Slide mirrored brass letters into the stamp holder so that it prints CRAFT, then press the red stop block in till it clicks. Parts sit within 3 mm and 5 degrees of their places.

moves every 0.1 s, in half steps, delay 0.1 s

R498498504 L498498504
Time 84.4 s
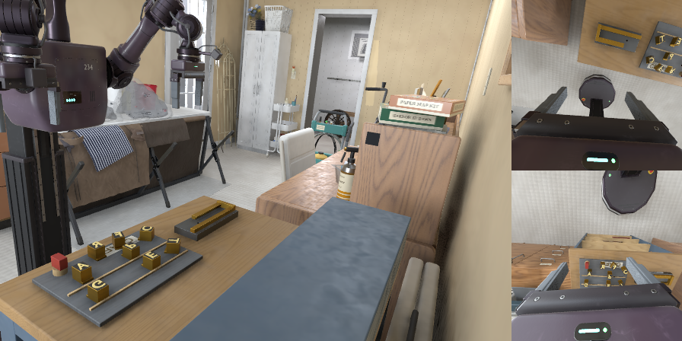C517 R389543431500600500537500593110e313465439 L457536510500600500463500407110e418463578

B501501504
B503503513
B505506526
R502498505 B507509539
B509512550
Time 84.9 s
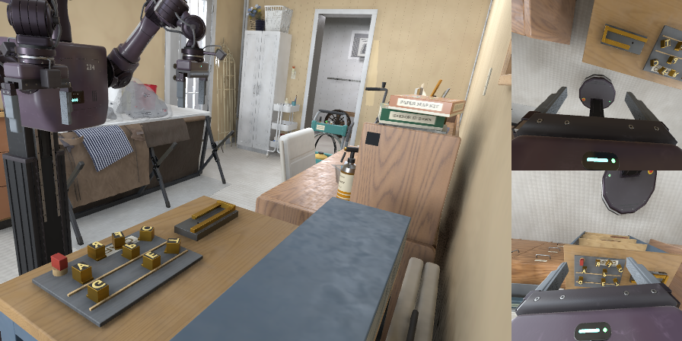C517 R399543436500600500530500595110e324465439 L461536521500600501470501405110e418463585

B511515559
B512516566
B512517571
B513518574
B513518574
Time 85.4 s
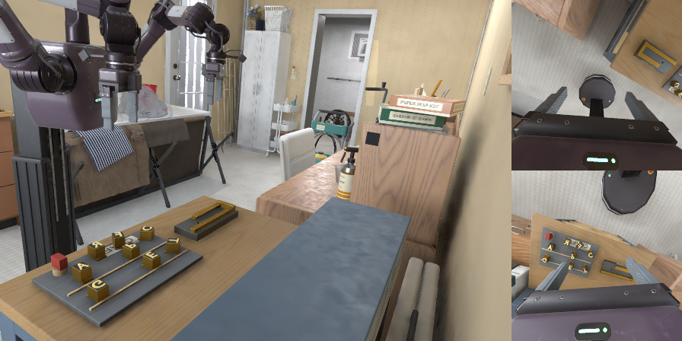C517 R435543463500600500505500600110e360465447 L473536561500600500495500400110e414463612

L497500503 B512517571
B512516566
B511515559
B509513550
B507510540
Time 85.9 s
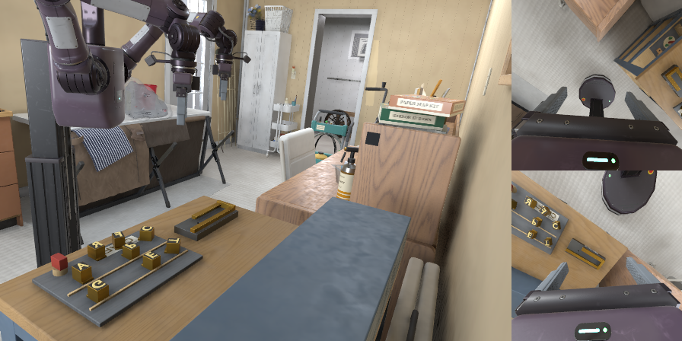C517 R460543496500600500481500598110e392465462 L474536600499600500519500402110e405463635

B505506528
B503503515
hold
hold
hold
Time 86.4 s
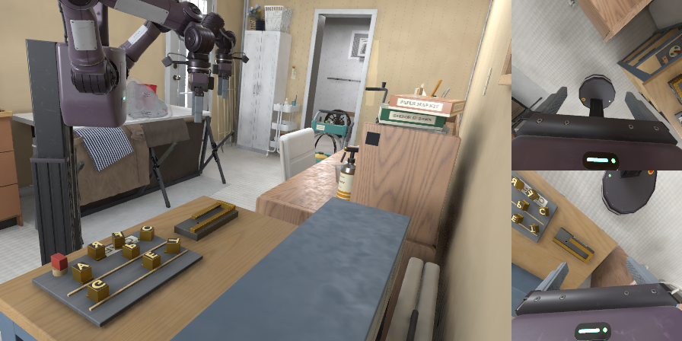C517 R465543504500600500475500597110e398465466 L473536609500600500524500403110e402463640

hold
hold
R497504497500496500460
R497512481500490500460
R497532455500476500460 L496498498
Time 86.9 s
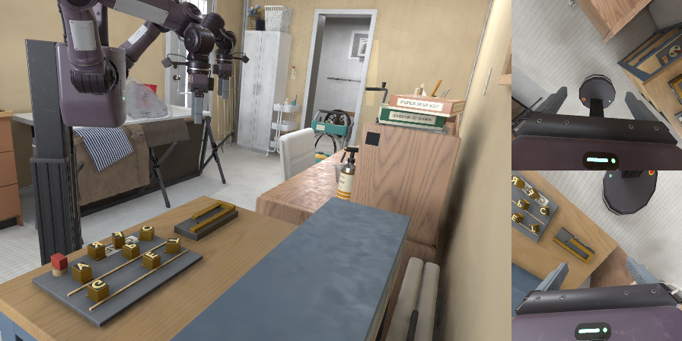C517 R465545502500600500472500596105e398466465 L473536609500600500524500403110e402463640

R497550434500464500460
R498562419500454500460
R500566411498450499468
R498570409498448499500e494518483
R498570409498448499500e498514488
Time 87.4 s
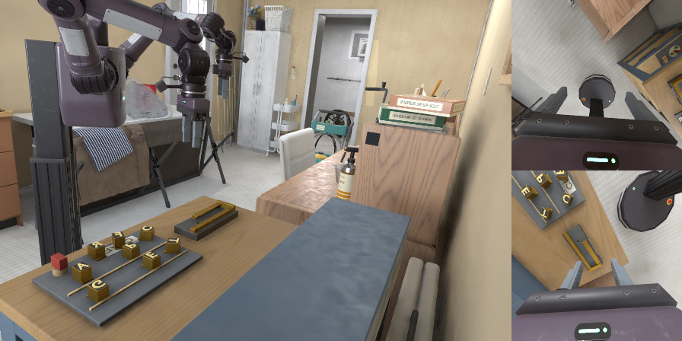C517 R465562480499600500434499575044e395473458 L473536608500600500524500403110e402463640

R498568409499448497500e504514491
R499568407499448497500
R500568405498448499500
R499570407498448499500
R500568411499450497500
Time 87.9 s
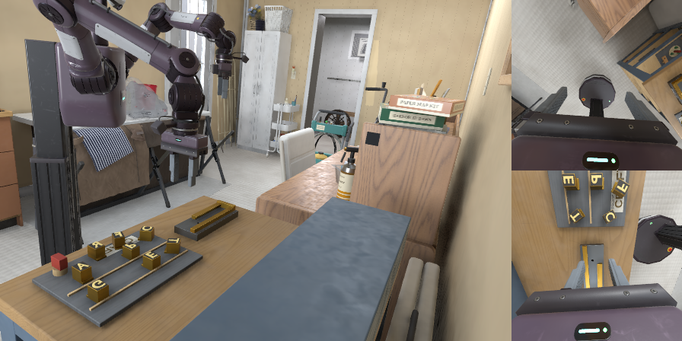C517 R465582454500600500406499535044e398477456 L473536608500600500524500403110e402463640

R498562415498454499500
R498554426498460499500
R499544439499466497500
R498532456501474498500
R499520471500482500500
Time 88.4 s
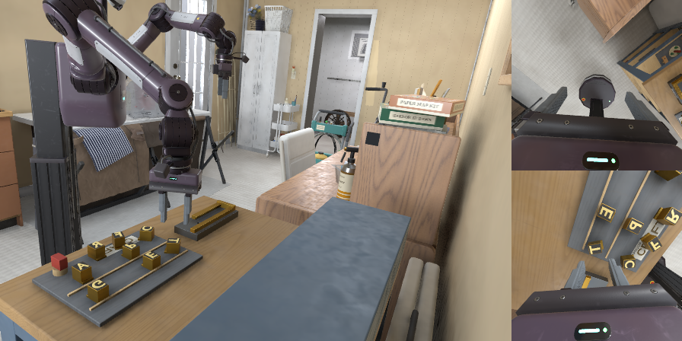C517 R465597435500600501400500499044e404483453 L473536608500600500524500403110e402463640

R498510484498490499500
R499502493e512502503
hold
hold
hold
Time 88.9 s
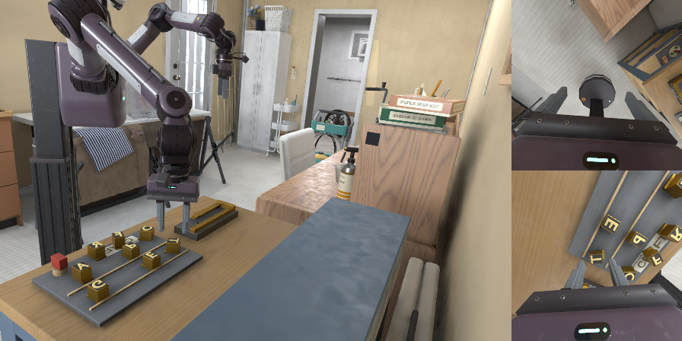C517 R465598433500600500400500495044e405484454 L473536609500600500524500403110e402463640

hold
hold
R497494503
hold
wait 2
R497506501500498500500
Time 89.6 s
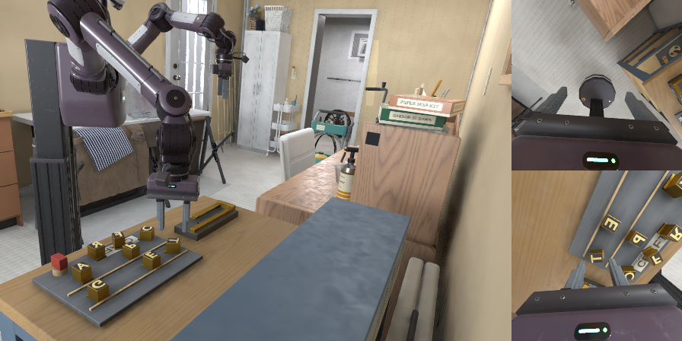C517 R465598433500600500400500495044e405483454 L473536609500600500524500403110e402463640

R497516501
R497526501
R497534501
R496534500
R497526501500500500474
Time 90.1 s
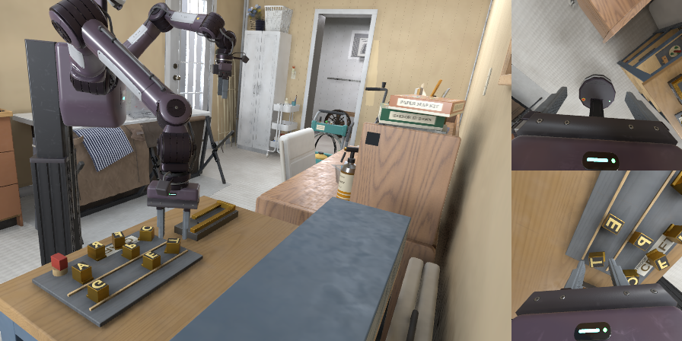C517 R466605433500600500400500494044e407488452 L473536608500600500524500403110e402463640

R497514501
R497506501
hold
hold
hold
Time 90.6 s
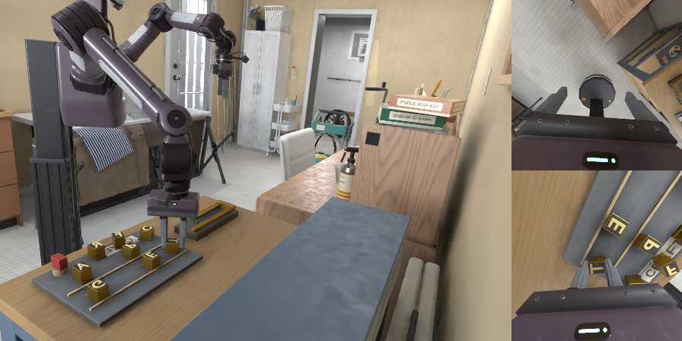C517 R466608433500600500400500494029e408490451 L473536609500600500524500403110e402463640

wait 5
R495498502
hold
hold
hold
R497480501
R497458501
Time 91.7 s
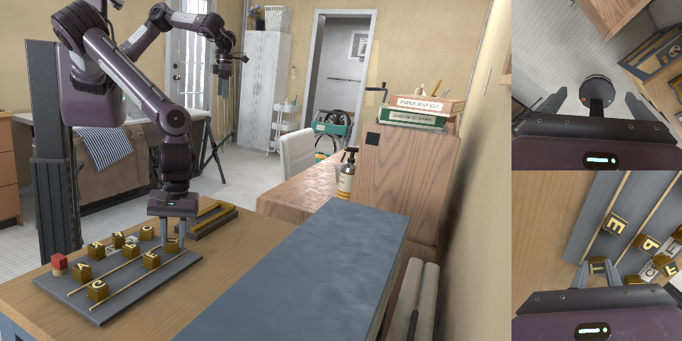C517 R465607433500600500400500494029e407489452 L473536608500600500524500403110e402463640

R498438504
R496434509500502500500
R503450529500514500500
R508472555500528500500
R511488578500540500500
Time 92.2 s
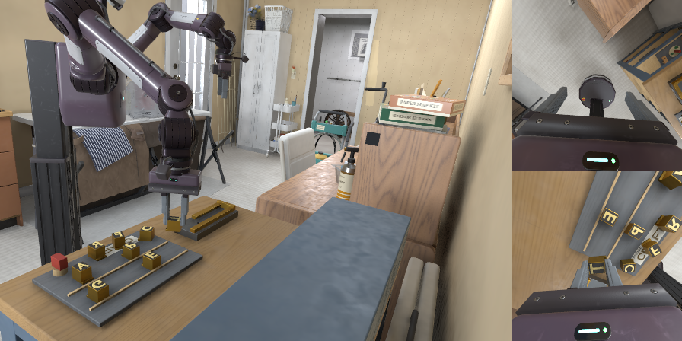C517 R466594439500600500400500505029e403482454 L473536609500600500524500403110e402463640

R514496592500548500500e510514496
R515498590500546500500
R511498580500540500500
R507504563500532500500
R504508543500522500500
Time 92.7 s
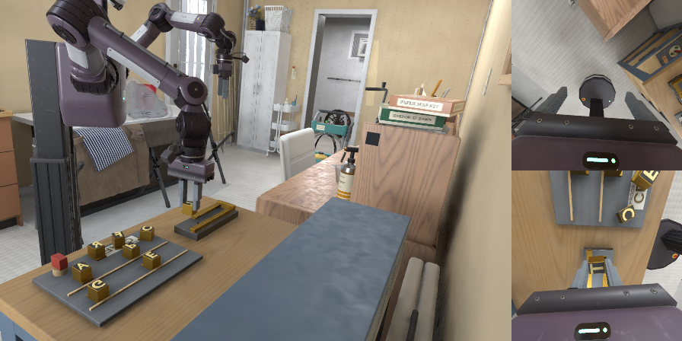C517 R471595461500600499410500543029e406486452 L473536609500600500524500403110e402463640

R501510524502512501500
R499508513503506499500
R498504506
hold
hold
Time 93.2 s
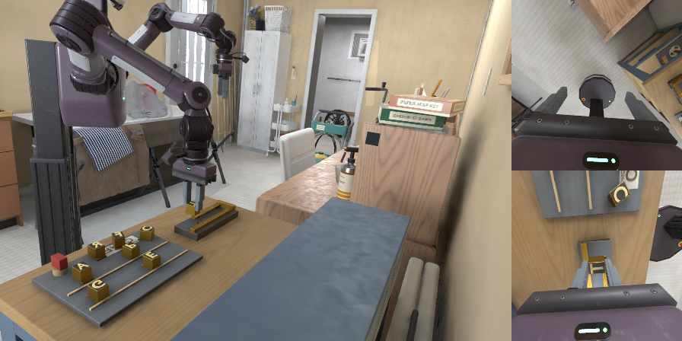C517 R471597464500600501413500549029e407489451 L473536608500600500524500403110e402463640

R497510501
R498522499
R498532499
R498536499498500499500
R500526500
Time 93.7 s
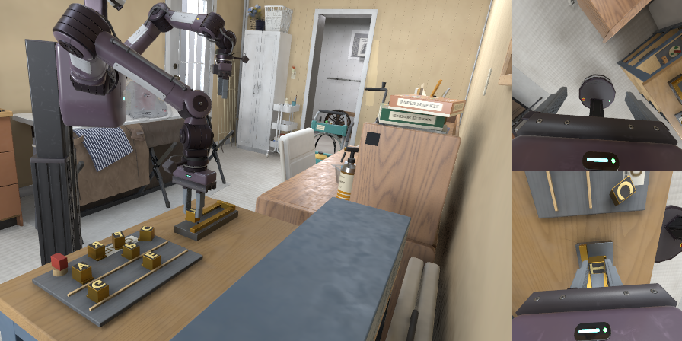C517 R472604464500600500413500549029e410494450 L473536608500600500524500403110e402463640

R503510503
R509500515500500500500
R512498529e528504511
R520498545e536502517
R529498557e548498526
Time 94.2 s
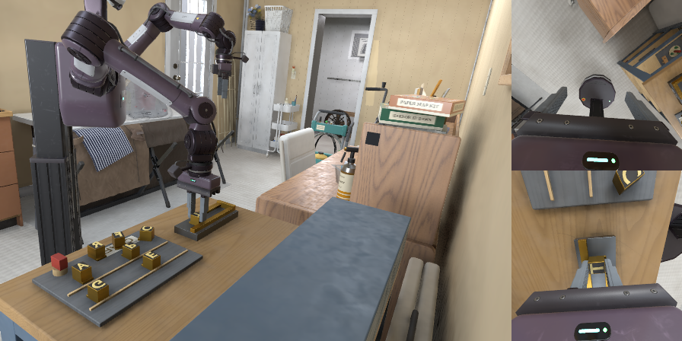C517 R476606470500600500413500549029e415495452 L473536608500600500524500403110e402463640

R533498563
R532500565
R532500565
R530500560
R526500552
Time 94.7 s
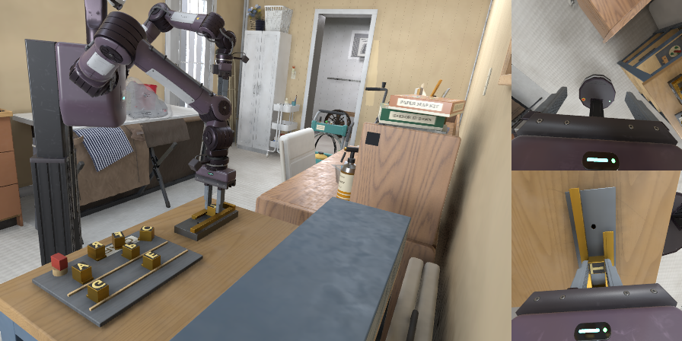C517 R485606487500600500413500549029e428493462 L473536609500600500524500403110e402463640

R519500542
R513500531
R508500523500500500515
R503500514
hold
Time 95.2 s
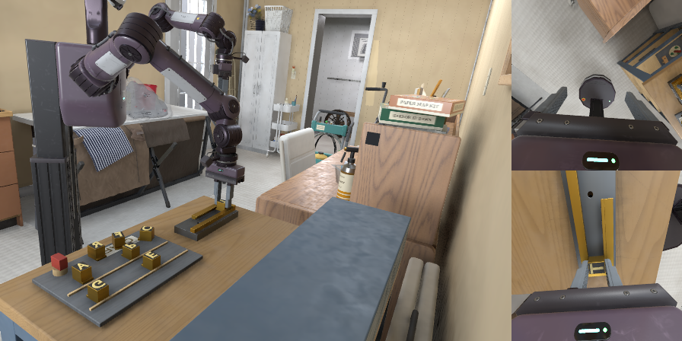C517 R489606494500600499413500549029e434492468 L473536608500600500524500403110e402463640

hold
hold
hold
hold
hold
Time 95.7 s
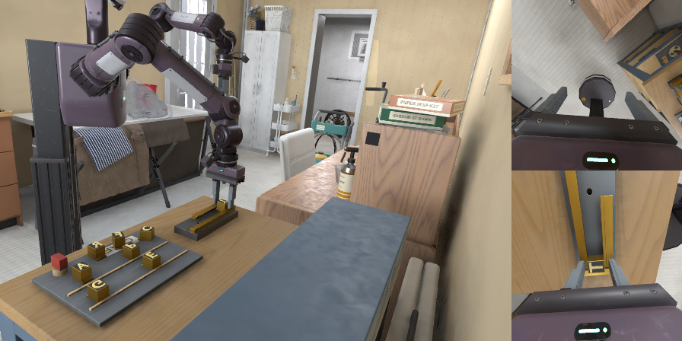C517 R489606495500600500413500549044e434492468 L473536609500600500524500403110e402462640

hold
hold
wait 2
R497486501
R497472501
R497460501
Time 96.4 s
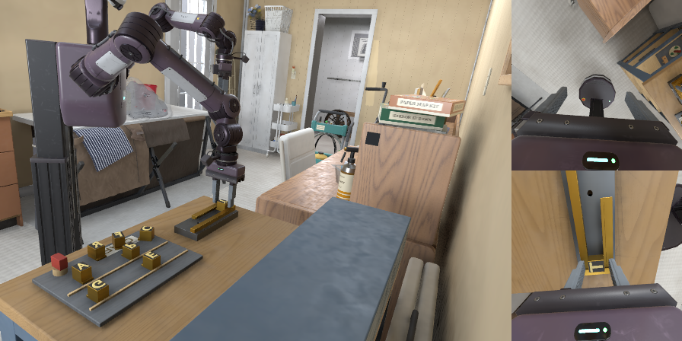C517 R489603494500600500413500549044e433491467 L473536608500600500524500403110e402462640

R493456497500494500500
R481468484500478500500
R466482467500458500500
R449492449500436500500
R436496435500418500500
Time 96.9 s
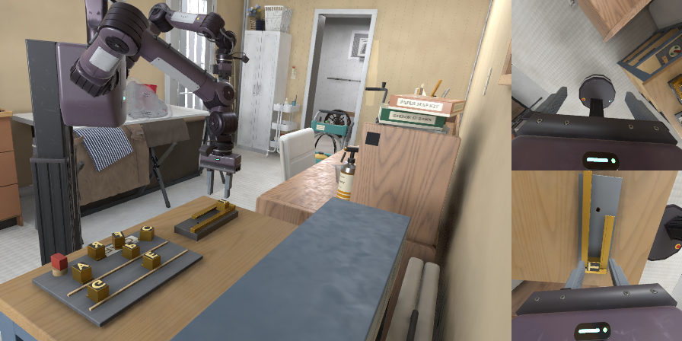C517 R483597487500600500402500520044e423488461 L473536609500600500524500403110e402462640

R429498430500408500500e436486467
R427498429500406500500e437472481
R428496427500406500500e441460495
R428496427499406502500e448454507
R426498427497404501500e458452519
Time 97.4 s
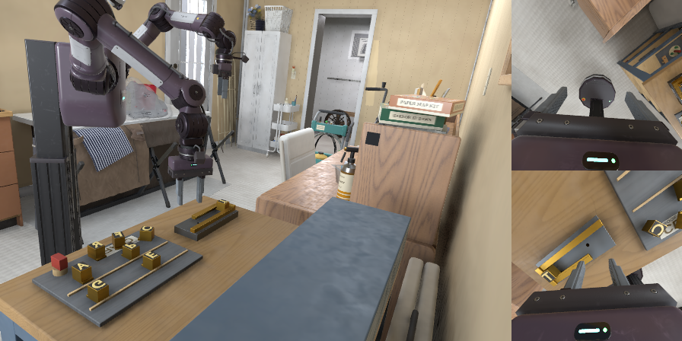C517 R464596468500600500423500436044e405479456 L473536609500600500524500403110e402463640

R426498427500406500500e464452524
R428498427500406500500e472456525
R428498427500406500500e482464527
R429498430500408500500e477480514
R436498435500414500500e479490504
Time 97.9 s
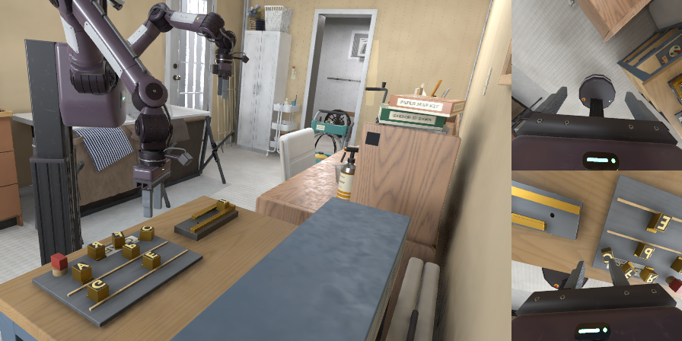C517 R444597448500600500502500400044e396468463 L473536609500600500524500403110e402463640

R444502442500424500500
R452506452500436500500
R464506466500454500500
R474504479500470500500
R485502489498482499500
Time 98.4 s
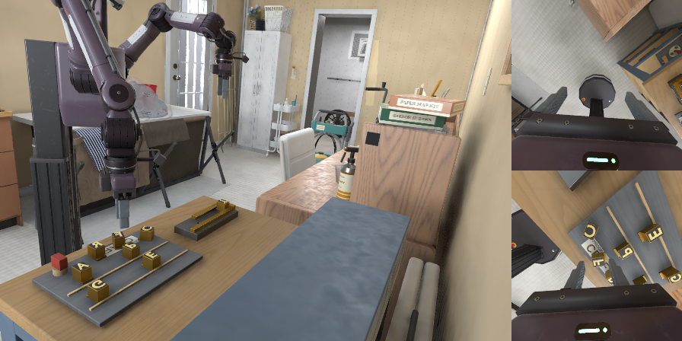C517 R433598436500600500552500415044e395466464 L473536608500600500524500403110e402463640

R493500495498492499500
R496500498500498500500
hold
hold
R497498503
hold
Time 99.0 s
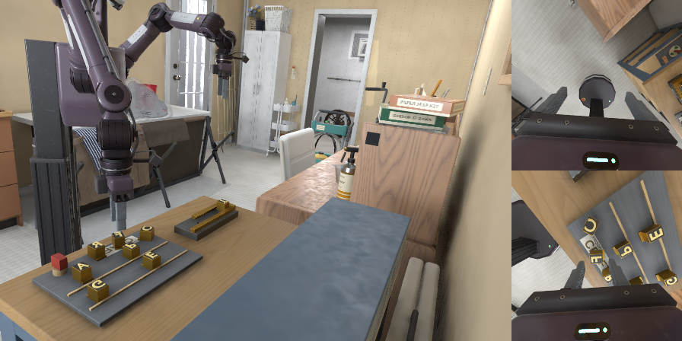C517 R433599435500600500555500417044e396466464 L473536608500600500524500403110e402463640

R497504501
R497514501
R497528501
R498536499
R498534499
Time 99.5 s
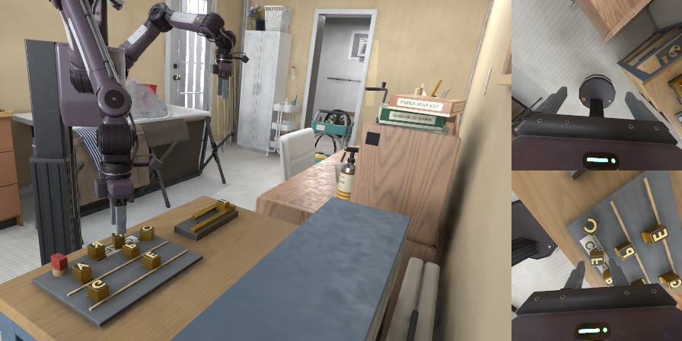C517 R432603435500600500555500417044e398470461 L473536609500600500524500403110e402463640

R497526501500500500474
R497514503
R497506501
hold
hold
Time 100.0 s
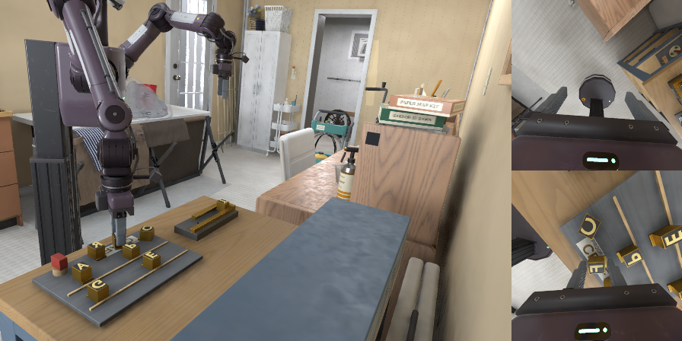C517 R432609435500600500555500417030e399473459 L473536609500600500524500403110e402463640

hold
hold
hold
R499478502
R499458502
R498440504
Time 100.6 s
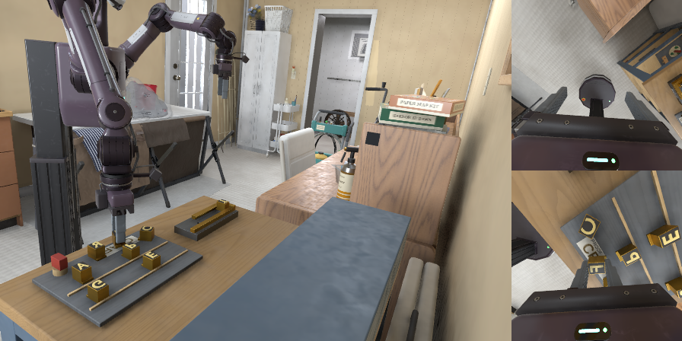C517 R433605435500600500555500417029e398470461 L473536608500600500524500403110e402463640

R498434506500504500500
R507450509500522500500
R519474516500542500500
R533490524500564500500
R541496532500584500500
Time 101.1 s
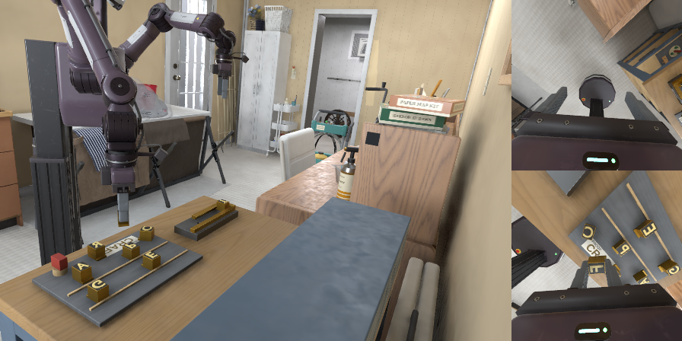C517 R437594438500600500527500404029e393466464 L473536609500600500524500403110e402463640

R546498536498592499500
R545496538498594499500
R544496540500594500500
R545498538500594500500
R545498538500594500500
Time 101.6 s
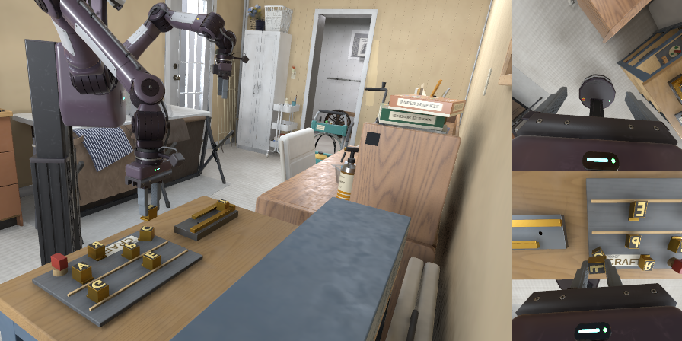C517 R450594448500600500442500418029e393474457 L473536609500600500524500403110e402463640

R545498538500594500500
R545498538500594500500
R545496538498594499500
R543496537498590499500
R540498534500586500500e535548484
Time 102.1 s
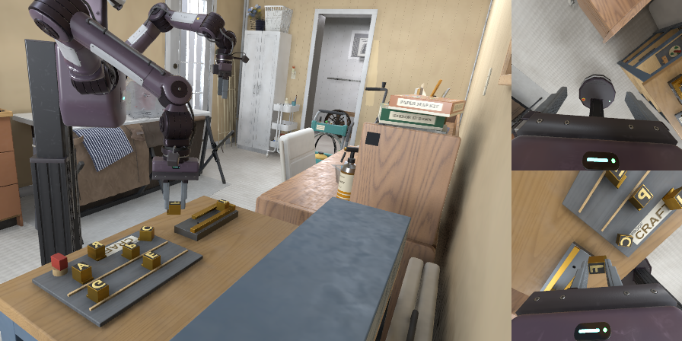C517 R464594458500600500400500494029e399486450 L473536608500600500524500403110e402463640

R534500529500576500500e533546488
R527500524500562500500e528542490
R518502518500546500500e524534495
R512506513500532500500
R505508509501518498500
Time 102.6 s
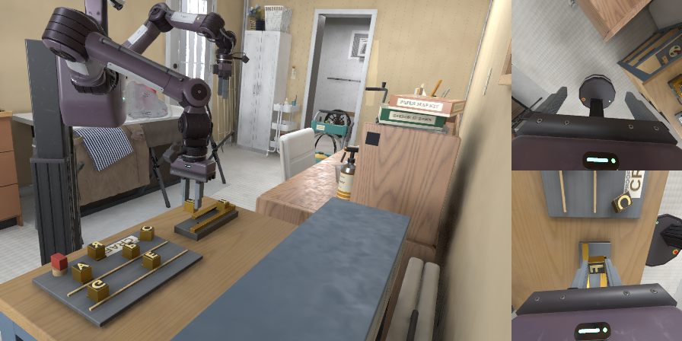C517 R471596464499600500411499546029e405496448 L473536608500600500524500403110e402463640

R500508504501508498500
R497504503
R497500501
hold
hold
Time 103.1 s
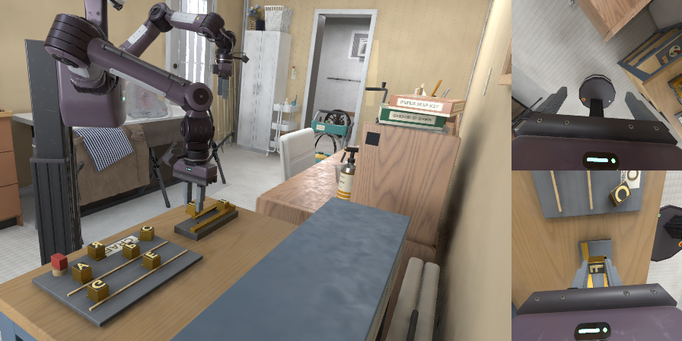C517 R472597464500600501413500549029e405497447 L473536608500600500524500403110e402463640

hold
R496508500498500499500
R496522500
R497532501
R497536501
R498526499
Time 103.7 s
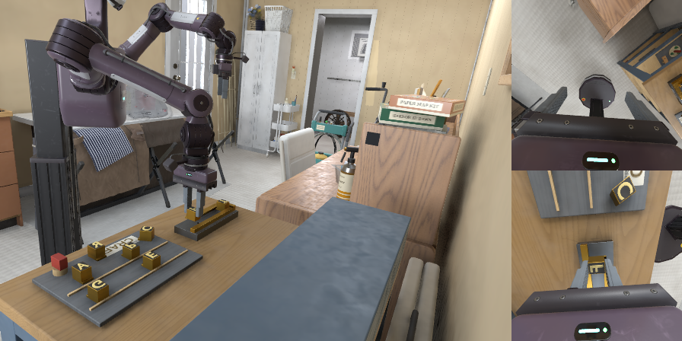C517 R472603464500600500413500549029e407502447 L473536608500600500524500403110e402463640

R501512503
R505500513
R512498524
R518498535
R524498547
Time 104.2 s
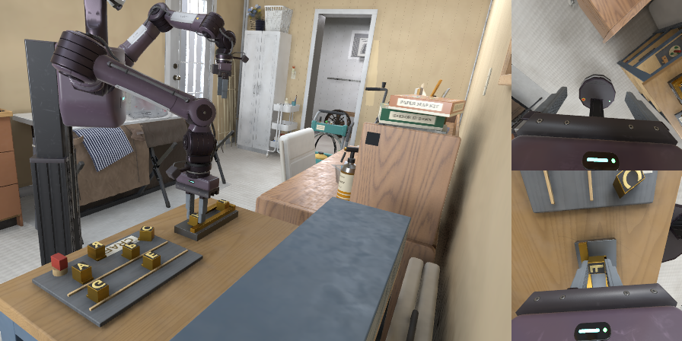C517 R474606467500600500413500549029e411506447 L473536609500600500524500403110e402463640

R527498554
R529498557
R527498554
R525498551
R520498545
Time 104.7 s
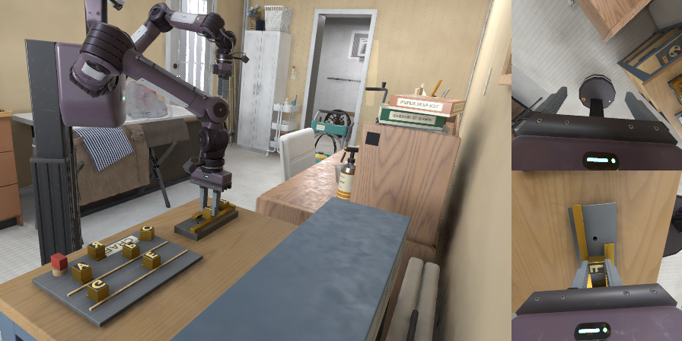C517 R482606481500600500413500549029e424498456 L473536609500600500524500403110e402463640

R515498537
R511498526
R506500517500500500515
R502500512
hold
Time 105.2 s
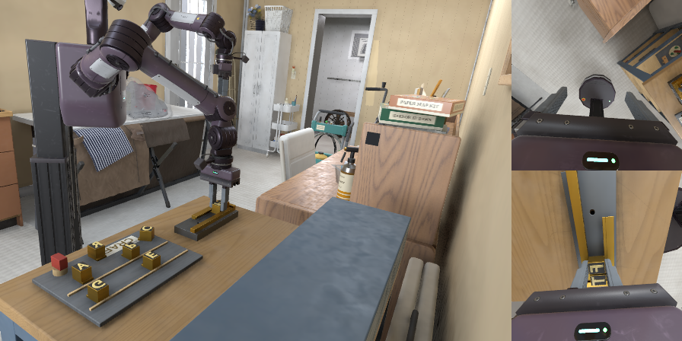C517 R486606489500600499413500549029e429497461 L473536609500600500524500403110e402463640

R498500504
hold
hold
hold
hold
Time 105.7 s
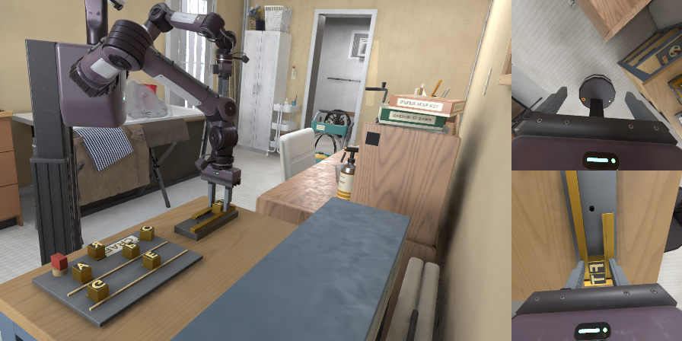C517 R487607489500600500413500549044e429497461 L473536609500600500524500403110e402463640

hold
hold
hold
hold
hold
R498484499
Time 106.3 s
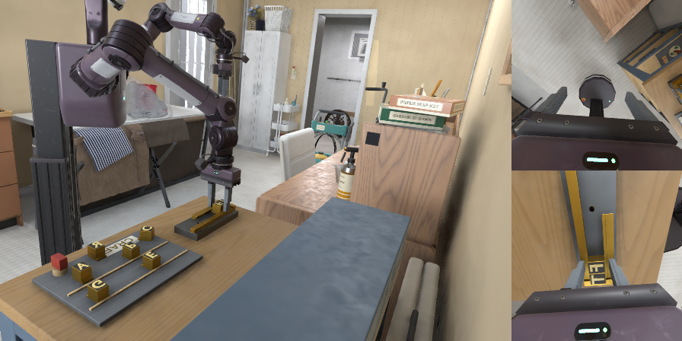C517 R487607489500600500413500549044e429497461 L473536609500600500524500403110e402463640

R498470499
R497460501
R493456495
R483466478
R470480457
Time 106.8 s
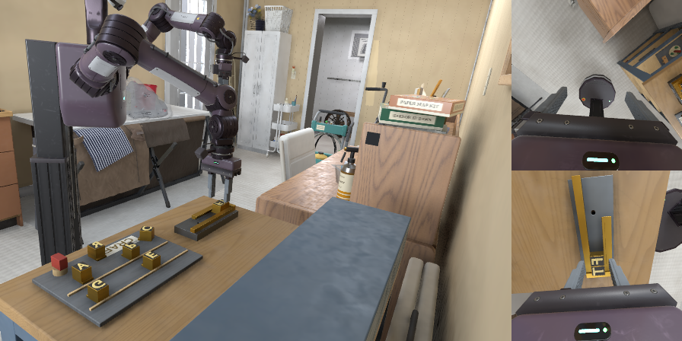C517 R485597487500600500413500549044e424495458 L473536609500600500524500403110e402463640

R454490434
R445496419500502500500e425562439
R451500435
R464500455e462546476
R472496467e474508489
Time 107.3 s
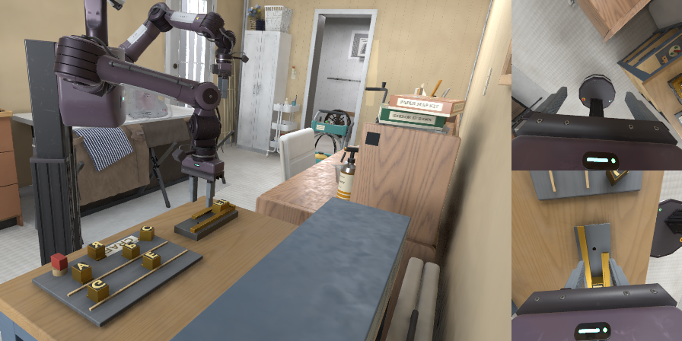C517 R474597470500600501413500550044e408509445 L473536608500600500524500403110e402463640

R473496470e479472498
R471498466e480454502
R466498456e477444508
R452496433e465434512
R439498412e456436512
